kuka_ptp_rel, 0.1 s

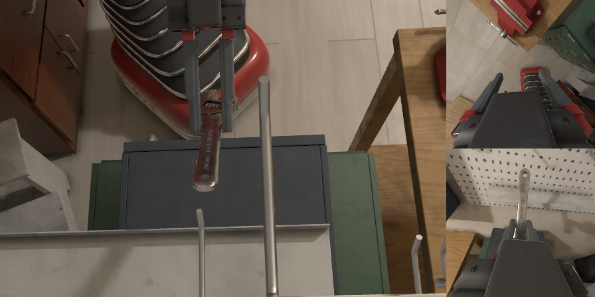R joints 27 24 -28 25 -74 -34 -4, 676 -410 314, 62 -64 -46, -71 -70 1, 23. L joints 47 37 -29 5 21 -40 20, 655 169 124, 0 0 -100, 0 -100 0, 80. Torso joints 763. Camera 863 -531 844, -28 19 -94, 72 69 -7

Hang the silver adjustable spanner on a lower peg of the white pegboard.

R: PTP_REL {A1 0.13, A2 0.05, A3 0.06, A4 -0.04, A5 0.24, A6 -0.04, A7 0.10}
R: GRIP(0.0)
